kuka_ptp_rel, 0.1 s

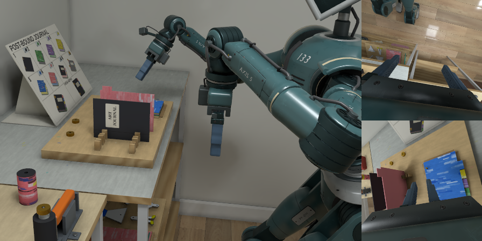R joints 58 38 -29 90 -119 90 33, 601 -244 162, 49 30 -82, 2 -94 -33, 25. L joints 105 77 -79 127 109 -107 54, 320 305 201, -1 -2 -100, 0 100 -2, 110. Torso joints 353. Base. Camera 315 1182 586, 9 -92 -37, -99 -12 5

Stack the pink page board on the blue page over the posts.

R: PTP_REL {A1 2.89, A2 -2.89, A3 -3.11, A4 -0.22, A5 -2.53, A6 2.31, A7 2.31}
